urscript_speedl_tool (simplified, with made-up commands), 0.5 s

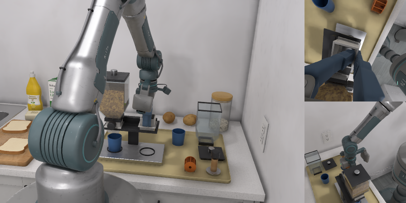R -3 506 1103, -1 100 -1, -11 -1 -99, 3. Camera 670, 1 35 94, 100 -3 0

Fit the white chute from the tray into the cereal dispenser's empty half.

speedl(in_tool([0.000, -0.001, 0.025, 0.00, 0.00, 0.00]), a=5)
rq_move(255)
